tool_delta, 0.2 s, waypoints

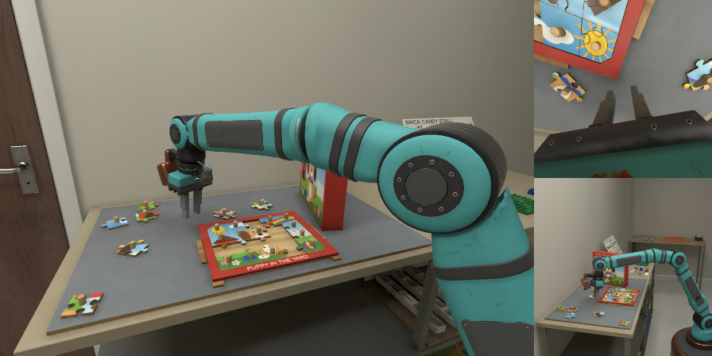R -207 337 721, -8 99 6, -60 0 -80, 28. Camera 400, 0 31 95, 100 -1 0

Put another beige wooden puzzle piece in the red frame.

R432518508500493503500
